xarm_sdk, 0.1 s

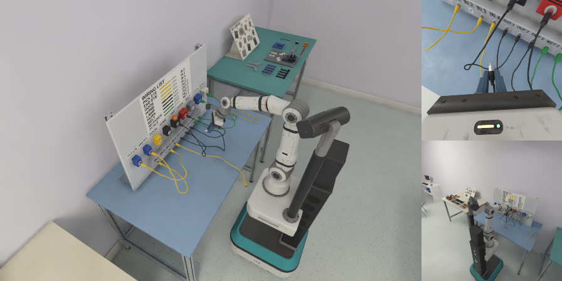R 518 6 214, 40 26 -88, 54 -84 0, 13. Base. Camera -20 948 1254, 34 -60 -72, -87 -49 0
arm.set_servo_cartesian([517.6, 5.5, 213.9, -179.8, -28.2, 32.8])
arm.set_gripper_position(102)
base.move(0.0, 0.0, 0.0)

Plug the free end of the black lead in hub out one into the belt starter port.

arm.set_servo_cartesian([560.6, -48.0, 215.2, -179.7, -28.2, 18.0])
arm.set_gripper_position(0)
base.move(-0.1, 0.0, 0.0)
